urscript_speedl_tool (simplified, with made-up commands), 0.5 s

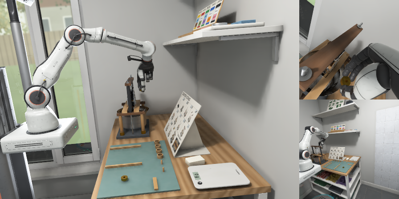R -67 246 1479, -5 100 -1, -18 0 98, 20, tips 22 45 177, 34 87 178, 9 85 178, -14 61 79, -31 60 72. Base. Camera 554, -2 21 98, 100 8 0

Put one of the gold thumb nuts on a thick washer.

speedl(in_tool([0.025, 0.193, -0.137, -0.01, -0.04, -0.09]), a=5)
rq_move(245)
set_thumb([0.000, 0.000, 0.000])
set_index([0.000, 0.000, 0.000])
set_middle([0.000, 0.000, 0.000])
set_ring([0.000, 0.000, 0.000])
set_little([0.000, 0.000, 0.000])
set_base([0.000, 0.000, 0.000])
